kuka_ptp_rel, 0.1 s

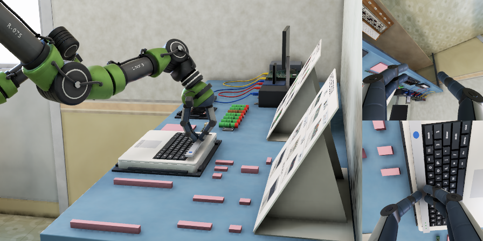R joints -28 36 64 -34 -78 -122, 669 19 65, 0 0 -100, -87 50 0, 2, tips 0 -10 146, 12 10 148, -12 10 147. L joints 15 -14 134 -48 -90 -84, 415 419 137, 49 28 -83, -40 91 8, 59, tips 0 39 146, 12 -37 147, -12 -37 147. Torso joints 630. Base. Camera 222 -1399 503, 26 93 -26, 96 -28 -3

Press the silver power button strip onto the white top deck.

R: PTP_REL {A1 0.10, A2 -0.21, A3 0.36, A4 0.05, A5 -0.07, A6 -0.17}
R: GRIP(0.0)
L: GRIP(59.5)
